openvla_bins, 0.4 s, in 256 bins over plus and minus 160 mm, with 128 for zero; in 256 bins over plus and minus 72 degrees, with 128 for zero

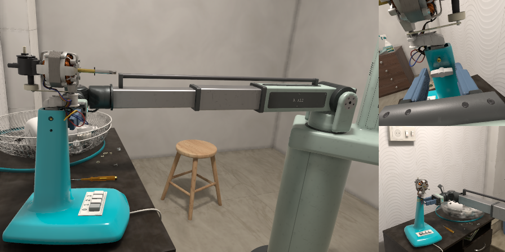R -308 -8 694, 15 36 -92, -98 -3 -17, 53. Camera 458, 8 -95 -30

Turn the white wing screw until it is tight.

128 130 130 111 113 174 143
